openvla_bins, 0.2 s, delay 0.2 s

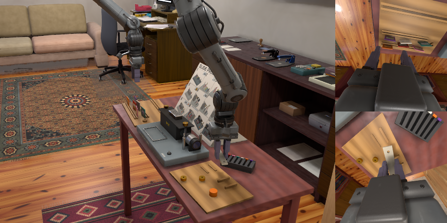R 193 155 1218, -1 92 38, 99 -4 12, 21. L -173 -181 1834, -1 92 39, 29 37 -88, 59. Base. Camera 718, 1 -92 -39

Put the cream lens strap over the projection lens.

120 115 139 128 154 139 42 128 128 128 128 128 128 161 128 128 128
